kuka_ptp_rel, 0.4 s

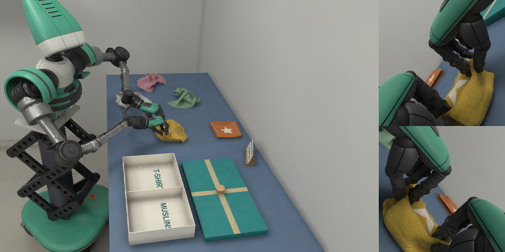R joints 51 21 -66 98 19 -36 19, 531 124 46, 42 27 -86, 48 74 47, 1, tips 16 38 125, 22 54 127, 4 54 125, -13 47 121, -28 49 109. L joints 66 70 -93 131 -11 -63 84, 490 207 45, 48 14 -87, -88 16 -46, 2, tips 16 -37 124, 22 -54 127, 3 -55 126, -12 -43 119, -27 -49 109. Torso joints 229. Base. Camera 909 -1297 990, -14 84 -52, 98 21 7

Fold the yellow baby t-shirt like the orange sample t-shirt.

R: PTP_REL {A1 -1.09, A2 0.35, A3 0.03, A4 0.46, A5 -1.05, A6 0.34, A7 0.27}
R: GRIP(0.0)
L: PTP_REL {A1 -0.79, A2 -0.25, A3 -0.35, A4 0.05, A5 -1.21, A6 -0.45, A7 0.64}
L: GRIP(0.0)
